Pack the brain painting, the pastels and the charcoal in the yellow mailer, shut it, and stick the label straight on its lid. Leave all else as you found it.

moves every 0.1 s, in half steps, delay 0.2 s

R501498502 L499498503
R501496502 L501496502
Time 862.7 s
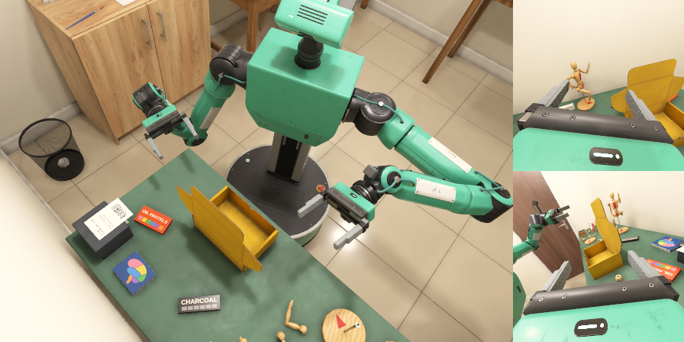C557 R458713404556507417418521447110e454792481 L547682325420507440445533577110e678707363

R499488503e500490500 L501488502e500490500
R499478503e503478501 L501476502e500478500
R499468503e503468501 L499466503e499468498
R501458502e499460498 L499458503e499462498
R501450502e493454495 L499450503e496456497
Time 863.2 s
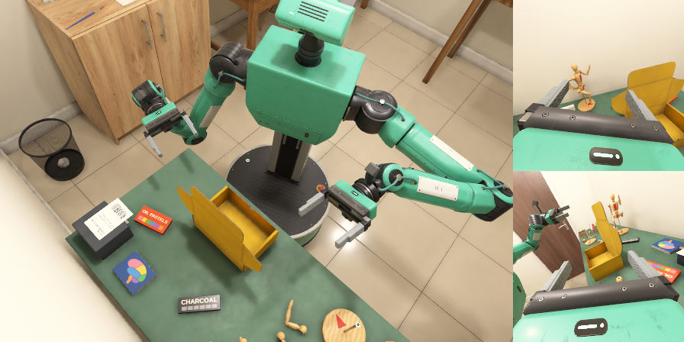C557 R458710404556507417418521447110e454790481 L547678325420507440445533577110e678705363

R499446503e488452495 L501444502e496454497
R499452503e494456497 L502450504e499456498
R501458502e500460500 L500458504e499460498
R501458502e500460500 L499458503e499460498
R499460503e503460501 L499460503e499462498
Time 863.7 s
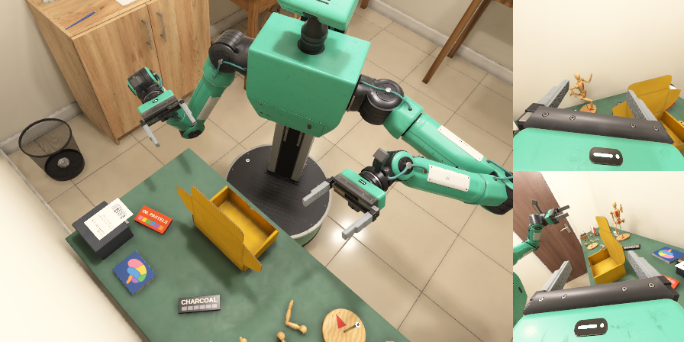C557 R458697404556507417418521447110e452778480 L547665326420507440445533577110e678693363

R499460503e503460501 L499458503e500460500
R501456502e499458498 L501456502e500458500
R501458502e502460499 L501458502e500460500
R499458503e502460499 L501458502e499462498
R499458503e500458500 L500456504e499460498
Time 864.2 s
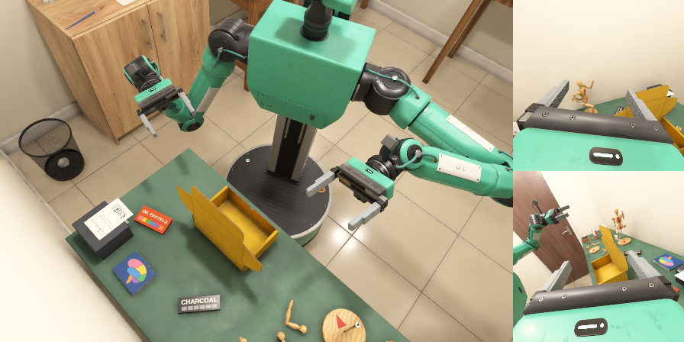C557 R458686404556507417418521447110e452767480 L547654325420507440445533577110e678681363

R501458502e500458500 L500456504e499458498
R501458502e502460499 L499458503e500460500
R500458504e502460499 L501458502e499460498
R499458503e499460498 L501458502e499460498
R501458502e500460500 L499458503e499460498
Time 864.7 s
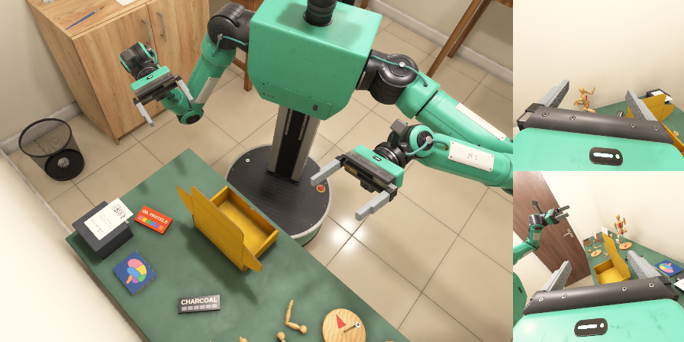C557 R458674404556507417418521447110e452755480 L547643325420507440445533577110e678670363

R501458502e502460499 L499458503e499460498
R499460503e503460501 L500460504e500460500
R499466503e508462503 L502464504e501462502
R502474504e514470506 L501474502e501470502
R501484502e508482503 L501484502e500484500
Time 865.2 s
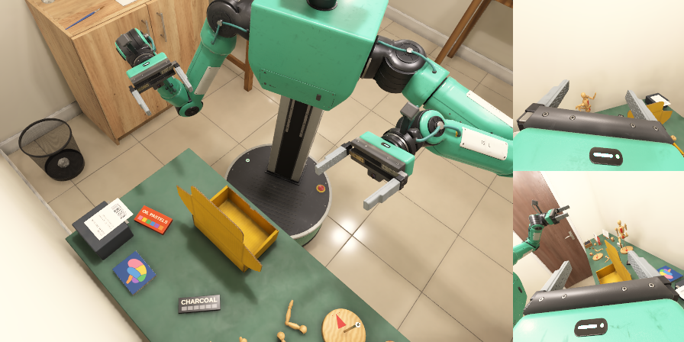C557 R458663404556507417418521447110e452744480 L547632326420507440445533577110e678659363

R499494503 Le497494499
hold
hold
hold
hold
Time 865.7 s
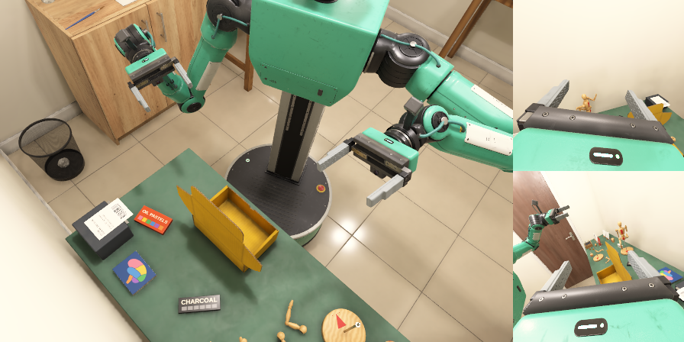C557 R458661404556507417418521447110e454740481 L547629325420507440445533577110e678654363

R497514486503498505500
R489532467507496510500
R482550449515494515500
R477562435519494519500
R476570429518494522500e466484479
R476574429518494522500e468484474
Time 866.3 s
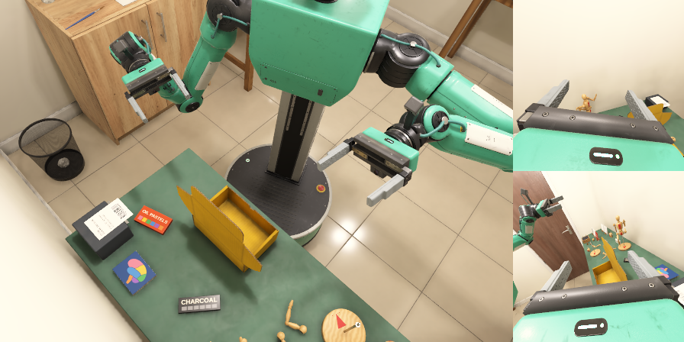C557 R456668397557516419418518445110e451738480 L547629325420507440445533577110e678654363

R475574427520492521500e463480472
R474574425521492523500e460474467
R472572426519494524500e462474461
R472572426519494524500e464474458
R473572428521494523500e468472452
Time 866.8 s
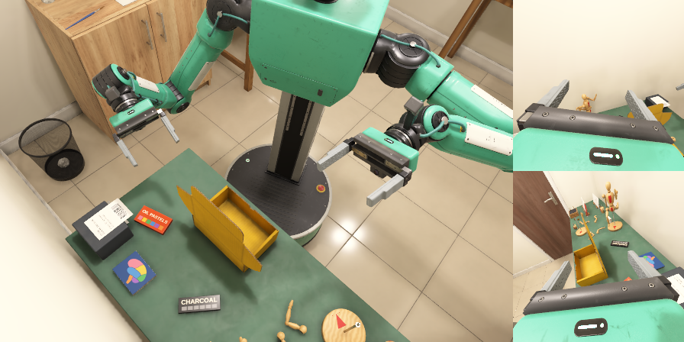C557 R449688376557541429419512442110e441733473 L547629325420507440445533577110e678654363

R473572428521492523500e472470447
R472572426519492524500e475468443
R470572426519494524500e479468439
R471572427519494524500e483468434
R472570426519492524500e489466429
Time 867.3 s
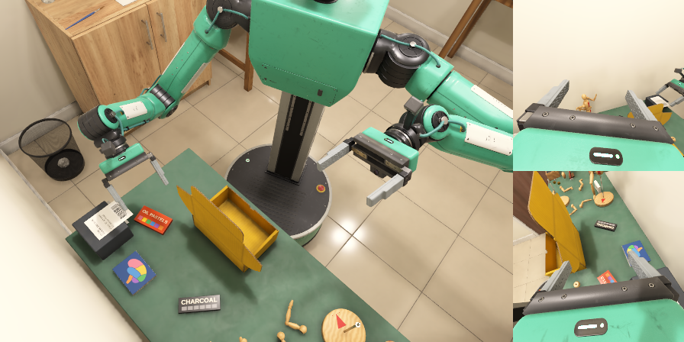C557 R442708355551565443422506437110e433726460 L547629325420507440445533577110e678654363

R471568427518494522500e495462426
R471568427518494522500e500460423
R473566431518494522500e505458420
R475560436517494520500e511458422
R480546449514494518500
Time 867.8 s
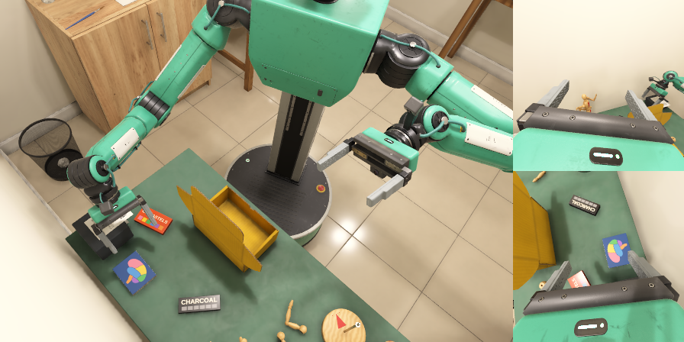C557 R434728335539583460426502433110e431716442 L547629325420507440445533577110e678654363

R487530466508496511500
R493512486504500507500
hold
R501498502
hold
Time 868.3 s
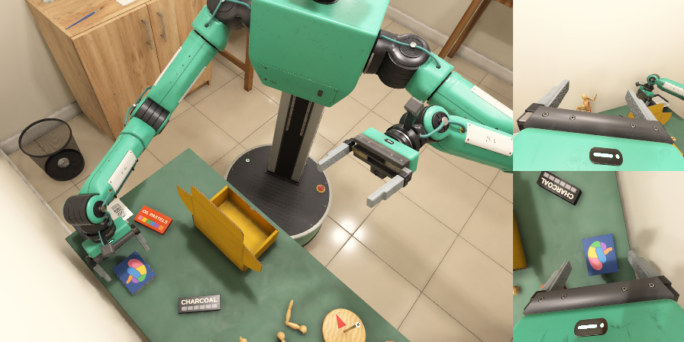C557 R430740323529591471429500430110e433708428 L547629325420507440445533577110e678654363

R500502500
R504518495
R512536489499498498500
R519552485
R520562483500498500500
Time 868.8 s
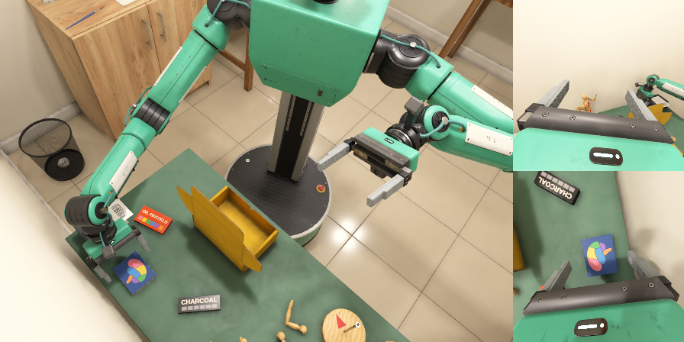C557 R430742322528591471429500430110e433708428 L547629325420507440445533577110e678654363

R516554487
R509536491498500501500
R505516497
R501504502
hold
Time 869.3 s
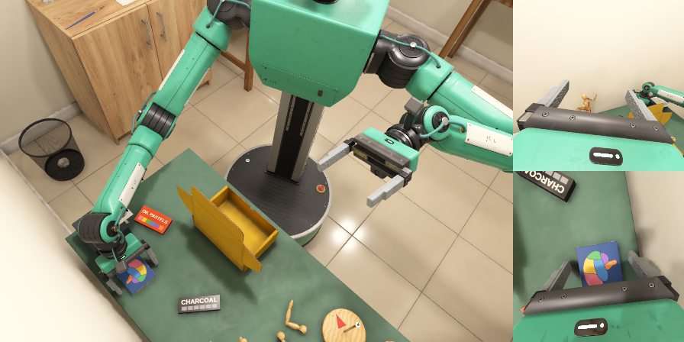C557 R434756318529591471430500429110e438710425 L547629325420507440445533577110e678654363

R499498503500500500467
hold
hold
hold
hold
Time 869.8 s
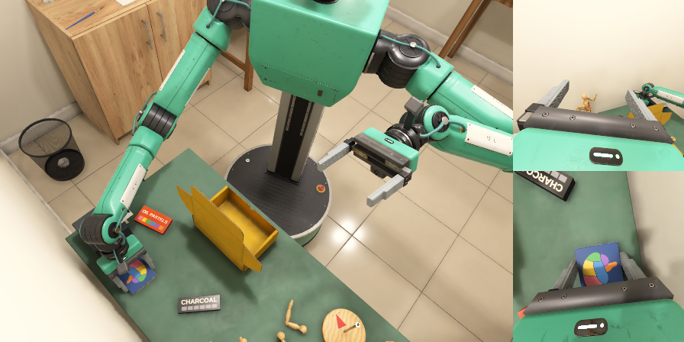C557 R435757318529591471430500429079e438710425 L547629325420507440445533577110e678654363

hold
hold
hold
R500494504e507502496
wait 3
R497476506
R496452509
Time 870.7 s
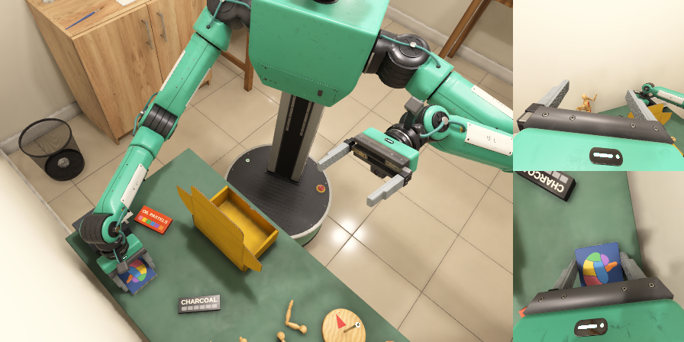C557 R435756318529591471430500429079e439711425 L547629325420507440445533577110e678654363

R509426509497506499500
R529410507497512499500
R541404505500516500500e504500495
R549402503500518500500e511498487
R553402502497518499500e511494483
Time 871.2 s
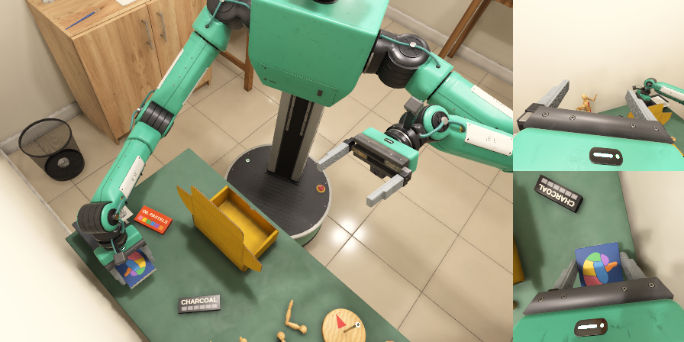C557 R437742319528591469427499432079e436710427 L547629325420507440445533577110e678654363

R550402501497518499500e511488478
R549402503497518499500e508482473
R549402503497518499500e491468475
R549402503497518499500e477454474
R549402503500518500500e478446471
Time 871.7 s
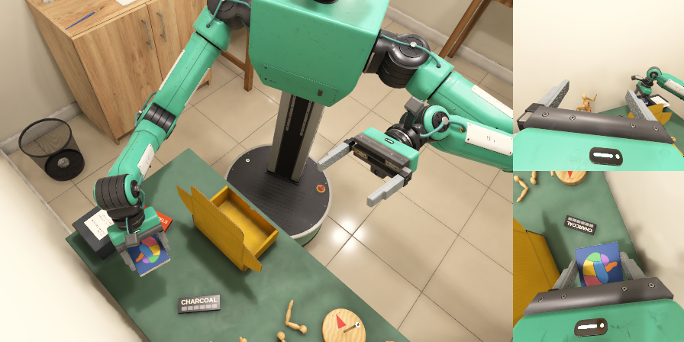C557 R451715320522590463416498446079e438708423 L547629325420507440445533577110e678654363

R549402503499518498500e476436467
R552404504497518499500e469424471
R555406514497522499500e469422476
R560414525497524499500e479430477
R569428541497528499500e480436483
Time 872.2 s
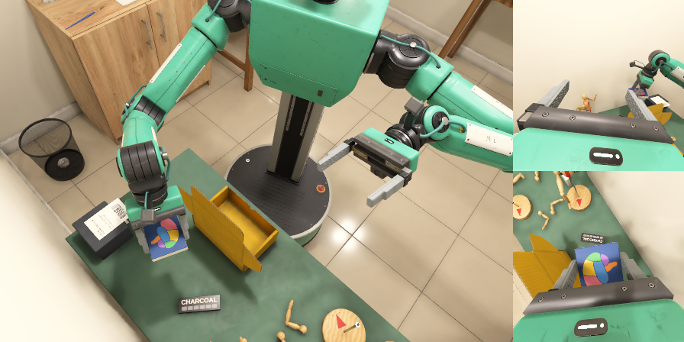C557 R465689320515590458408498462079e431693415 L547629325420507440445533577110e678654363

R571448553497530499500e477434490
R573466565496532497500e477434494
R573482574496534497500e481436494
R572494580496534497500e484434495
R569504579497534499500e493430488
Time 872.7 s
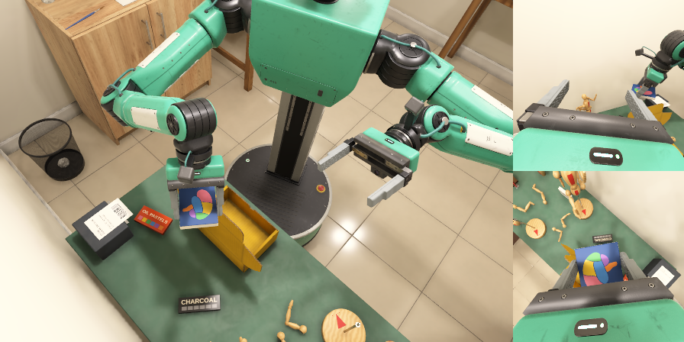C557 R483673332503588453401497488079e425674411 L547629325420507440445533577110e678654363

R563520573497536499500e502432483
R553538562497536499500e512438480
R538562546496536497500e511448483
R519584528496536497500e512460485 Le494504497
R501596511497534499500e514492488
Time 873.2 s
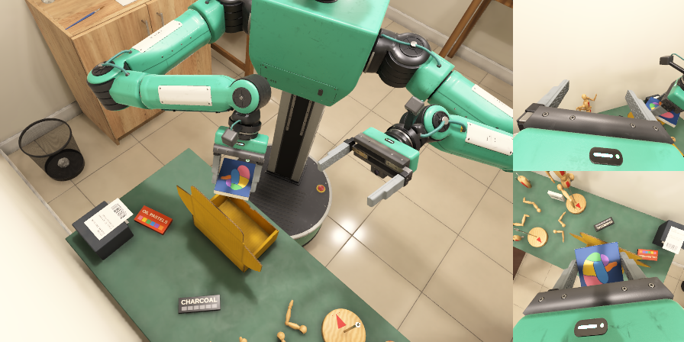C557 R501677351487587452402497521079e424655408 L547629325420507440445533577110e679654364

R490600498497532499500e515526490
R486610496497530499500e512556493
R485608492497528499500e516568496
R486602491497528499500e517566498
R488594495497526499500e515554499
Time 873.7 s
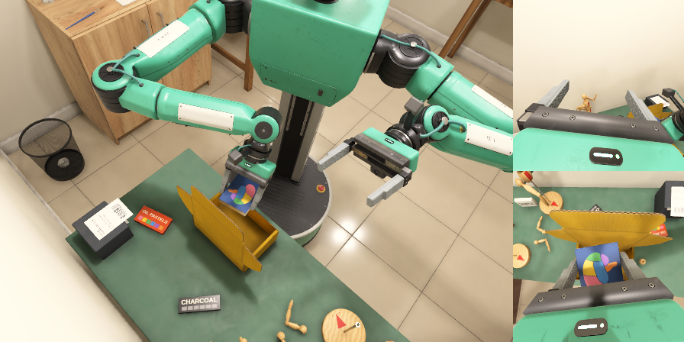C557 R502703354473586456414499551079e427657405 L547630325420507440445533577110e678654363

R490572498497520499500e513542500
R493548499497512499500
R496524500498506501500
hold
hold
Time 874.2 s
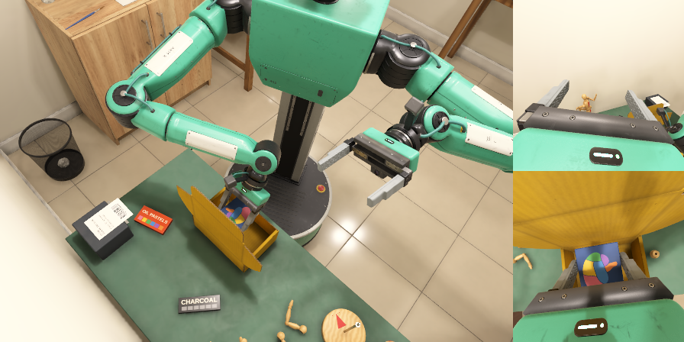C557 R499726352465585461426500568079e431670405 L547629325420507440445533577110e678654363

hold
R498520501
R495546498 L497498504
R490574498
R487592498
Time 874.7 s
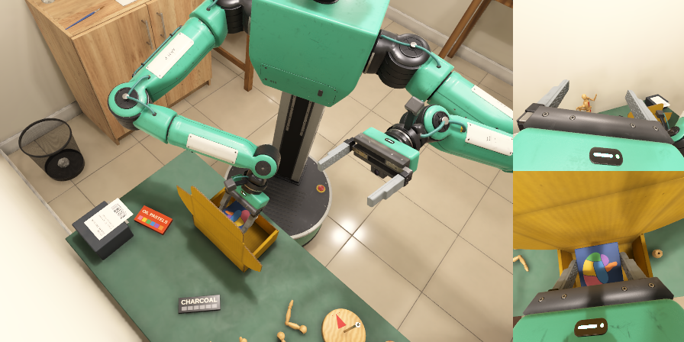C557 R499730351464585461427500568079e432672405 L547629325420507440445533577110e678654363

R490590498
R493580499
R496560500499498498500e507522505
R498536501499498498519e505512502
R499518503
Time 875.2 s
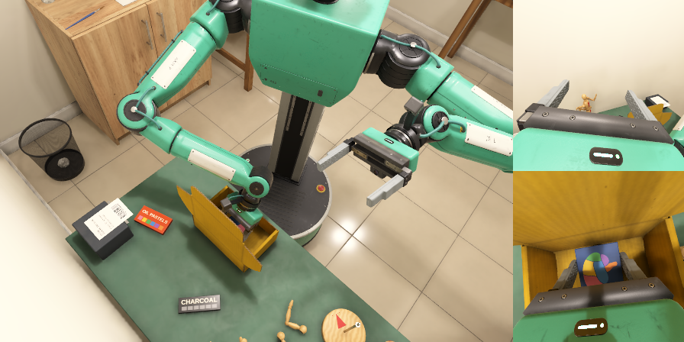C557 R496753350464585461427500568079e433683408 L547629325420507440445533577110e678654363

hold
hold
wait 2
R500478504
R501452506
R502418508
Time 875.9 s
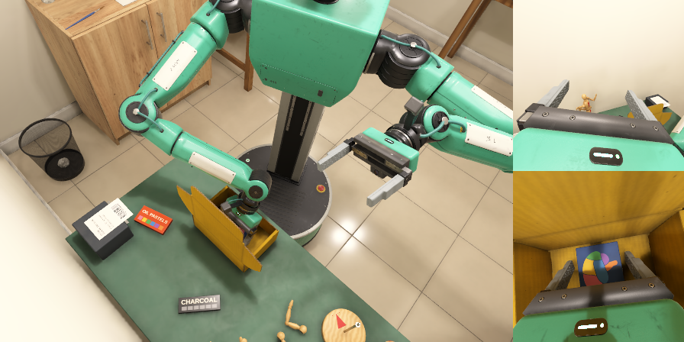C557 R496756350464585461426500568098e434685408 L547629325420507440445533577110e678654363

R501402515501502497500
R487400532501508497500e473456505
R469412553502514495497e459460521
R455428569503518492500e446472540
R444438579502522490500e439464548
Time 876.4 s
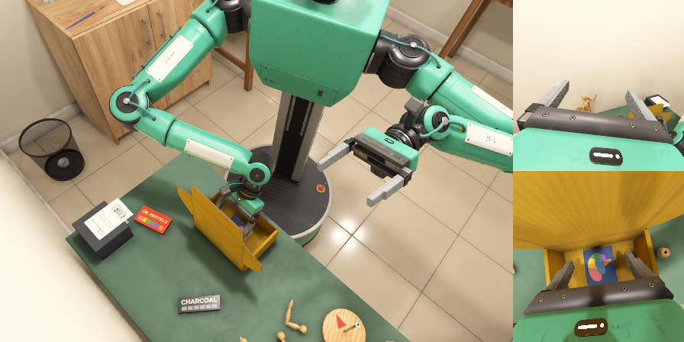C557 R496736354465585462428501569098e429676408 L547629325420507440445533577110e678654363

R442440583502524490500e436456554
R441440581503522489497e438438558
R441444581503522489500e440440566
R439444577503524489500e440460579
R425446560502530487500e444468591
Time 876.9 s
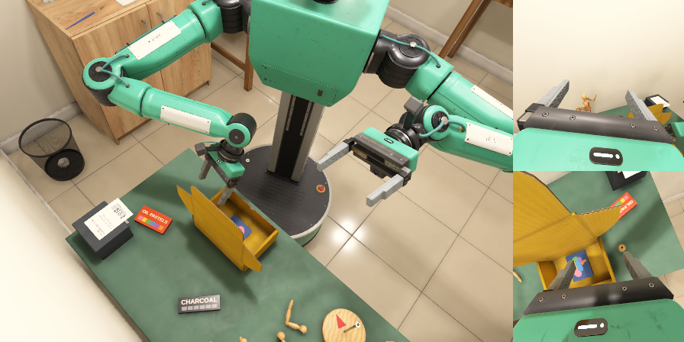C557 R482718373466589470442506582092e413664421 L547629325420507440445533577110e678654363

R414452534503532485495
R410464496505534484500
R411480461504532486500
R417492437502530487500
R421498427502528487496
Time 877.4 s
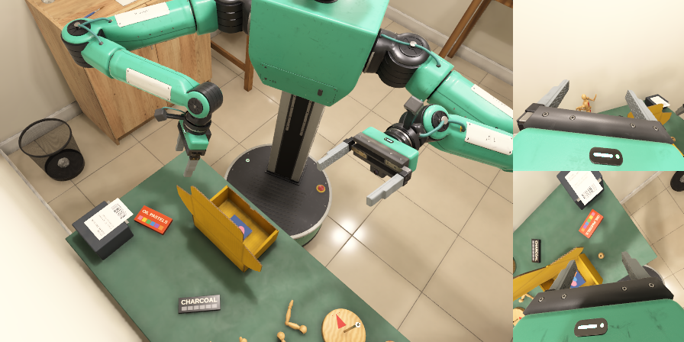C557 R461705384471594481467509594087e399655445 L547629326420507440445533577110e678654363

R429510429502530487500
R436524434501532486500e507508483
R449546450501532486500
R464564467501534486496
R484586486503534485500
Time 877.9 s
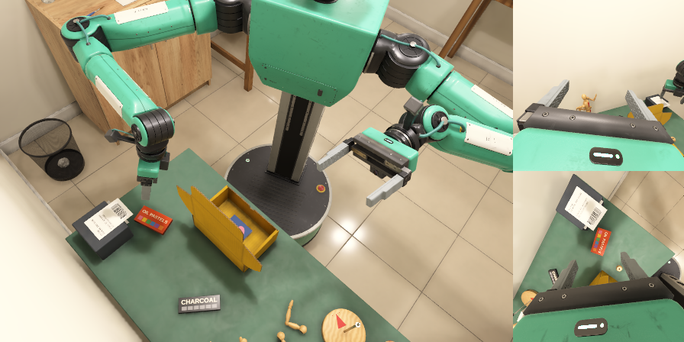C557 R441707365480598492497508600083e398656446 L547629325420507440445533577110e678654363

R498600501502534483497
R507604510501534486500
R509596513501530488500
R508578511502524490500e506532503
R505552509501516493500
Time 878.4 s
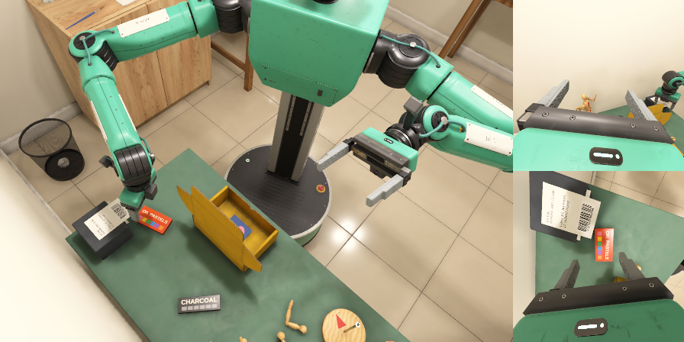C557 R436730361493600499530503595076e400667446 L546629325420507440445533577110e678654363

R503524505500508496500
hold
hold
hold
R504516503
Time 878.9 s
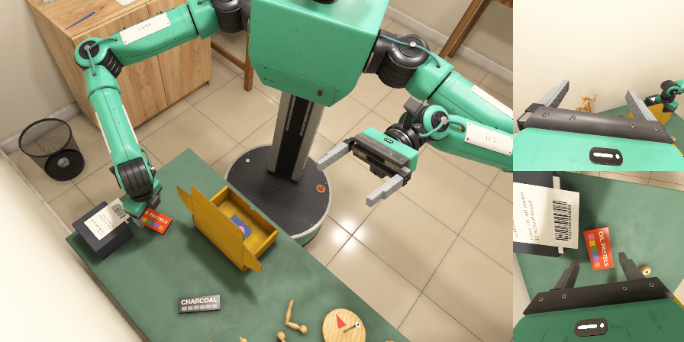C557 R438743363499600501542500591076e401672447 L547629325420507440445533577110e678654363

R504536503
R506552503
R505558502499500503500
R504550503
R501534502
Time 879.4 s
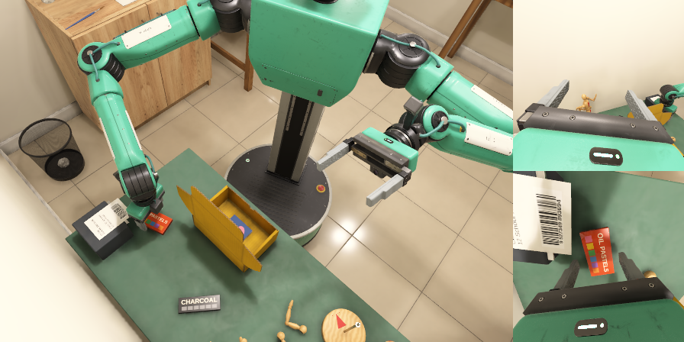C557 R439752363499600501542500591076e402675446 L546629325420507440445533577110e678654363

R501516502
hold
hold
R501500502500500500477
hold
hold
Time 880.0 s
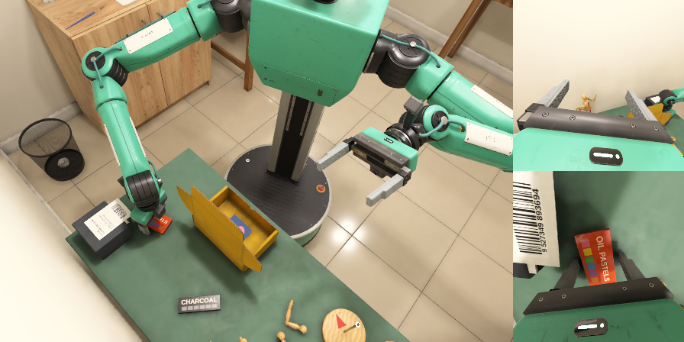C557 R439758363498600501542500591076e404679445 L547629325420507440445533577110e678654363

hold
hold
R498500501498502501497
hold
hold
R499480507
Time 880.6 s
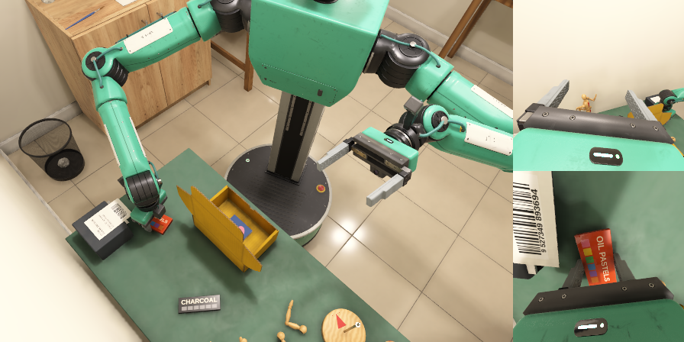C557 R439758363498600501543500590056e404679445 L547629325420507440445533577110e678654363

R500458518
R505440540498496501500
R508432562499492503500
R506426562501484506500e476458540
R502420555501474511500
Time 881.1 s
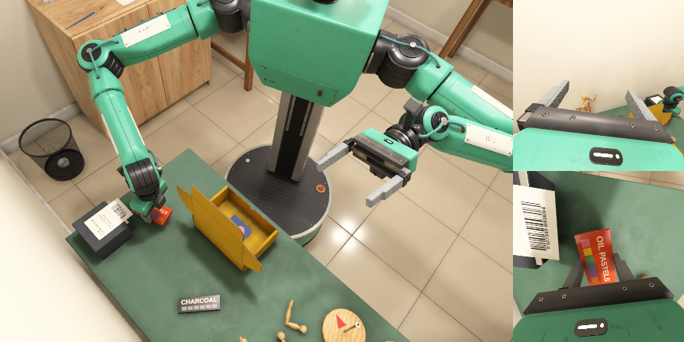C557 R439749369497600500541501591056e401676450 L546629325420507440445533577110e678654363

R503422548502468512500
R504424546501466515500
R508438545501466515500
R516452543503466514500
R527468542503466514500
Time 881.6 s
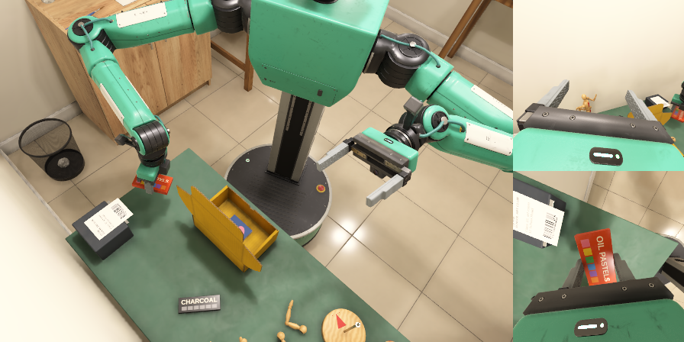C557 R440729383486599498515504599056e395665460 L546629325420507440445533577110e678654363

R536484542500466513500
R547502541500468513500
R553514540501468515500e507506474
R555520536502468512500
R552522534502470512500
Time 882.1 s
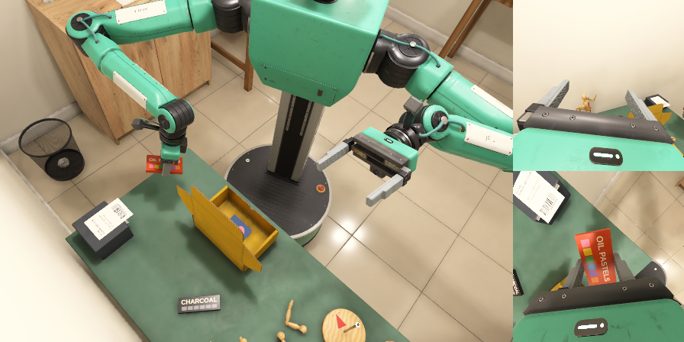C557 R449724394475596492483503599056e395663462 L546629326420507440445533577110e678654363

R541518526500478509500
R528512519501486506500
R515504510
R505500504500498500500
hold
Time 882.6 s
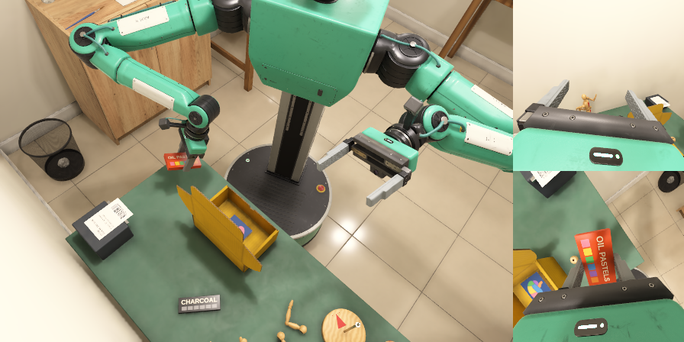C557 R460729401468594487463500593056e397667454 L547629325420507440445533577110e678654363

hold
hold
hold
R501500502
hold
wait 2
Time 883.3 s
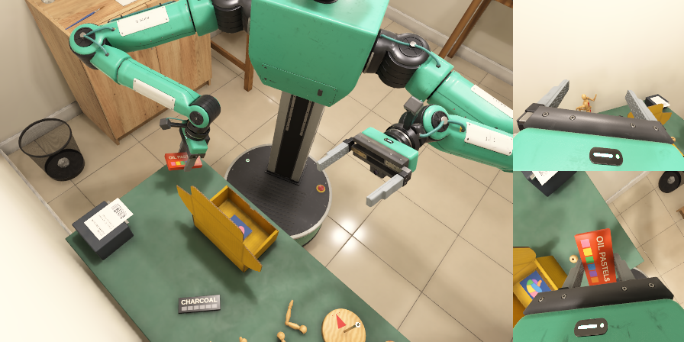C557 R460729401469594487462500593056e397667454 L547629325420507440445533577110e678654363

B499502497
B498510489
B496520476
B494531463
B492541452
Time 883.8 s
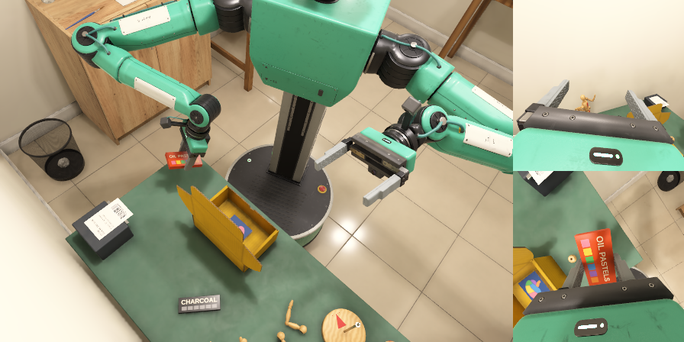C557 R461730403469594488465500594056e399667456 L545629326419508442447534578110e678654361

B490549443
B490554436
B490559430
B489563426
B489565424
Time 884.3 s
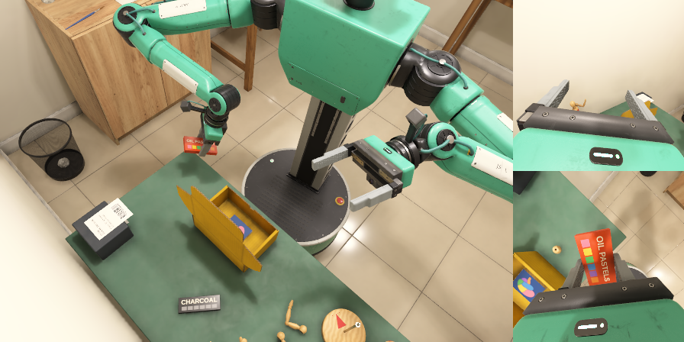C557 R474729418466594494485500599056e421667480 L540629324409507460464534587110e678654335

B489564426
B489562426
B490557432
B491551439
B492543449
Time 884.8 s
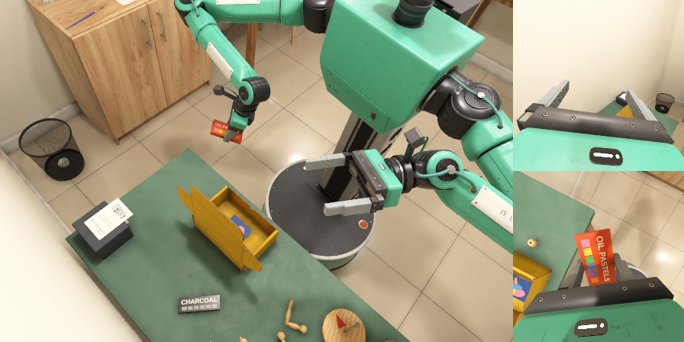C557 R495729432466594504513500599056e462667507 L533629324401507487490533594110e667654296

B493535459
B495525470
B497514483
hold
hold
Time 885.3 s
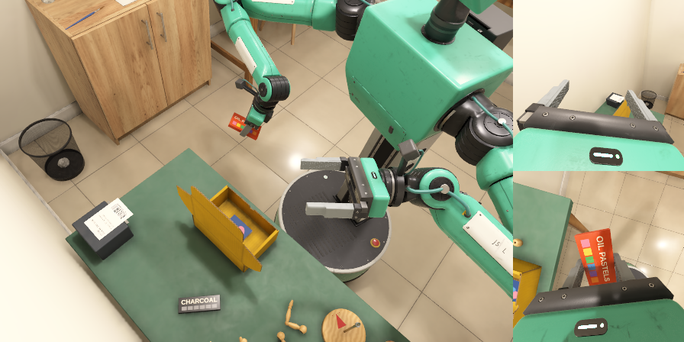C557 R508729438467594510528500596056e491667518 L529629324400507503505533594110e655654273

hold
hold
hold
hold
hold
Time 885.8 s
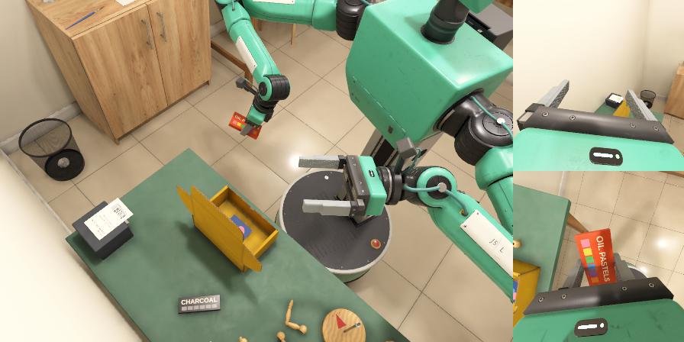C557 R508729438468594510529500596056e493667519 L528629325400507503506533594110e654654272

hold
R500498482500492500500 L489512497501498493500
R498498458500484500500 L477530490503496485494
R495498430500474500500 L463548481506494477500
R493498413500468500500 L454562477509490470496
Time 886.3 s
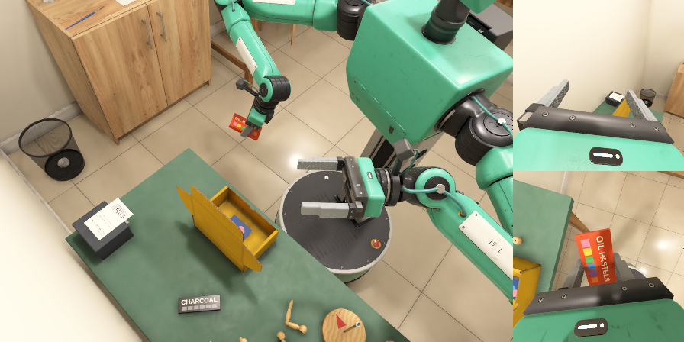C557 R508729435467594508525500597056e492667518 L526631324401511503506533594110e653654272

R493496406498464501500e479496421 L450568474510490468500
R493496406499462503500 L448570475509490466496
R495496405501462502500 L448568475508490464500
R494496404500462500500 L449568477508490464496
R493496404498462501500 L451568476509490466500
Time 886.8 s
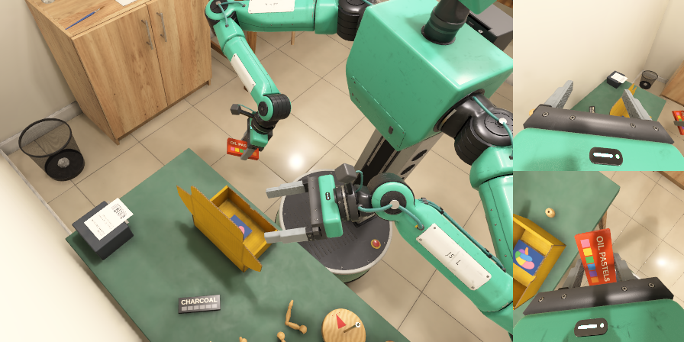C557 R506729411466594498493500600056e487667498 L513649317408539497506522597096e640656271

R494496404498462501500e495494430 L451570476509488466495
R495496405498462501500e496486432 L450568474506488465500
R495496405500462500500 L451568476506490465496
R495496405500462500500 L452568478509490466500
R495496405498462501500 L452570478509490466496
